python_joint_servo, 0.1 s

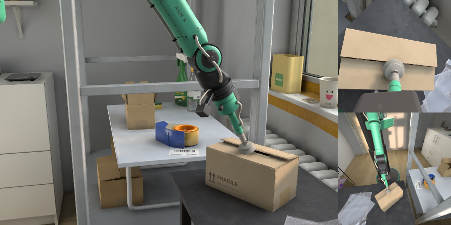R joints 41 84 7 55 1 7 -42, 545 -428 852, 35 -30 -89, -5 -95 30, 40. Torso joints 916. Camera -279 -723 1177, 81 53 -25, 55 -84 -1
arm.servo_j([0.724, 1.465, 0.121, 0.960, 0.013, 0.115, -0.737])
arm.gripper.move(0.040)
torso.move(0.916)

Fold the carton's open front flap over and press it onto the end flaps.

arm.servo_j([0.722, 1.414, 0.139, 1.011, 0.010, 0.099, -0.734])
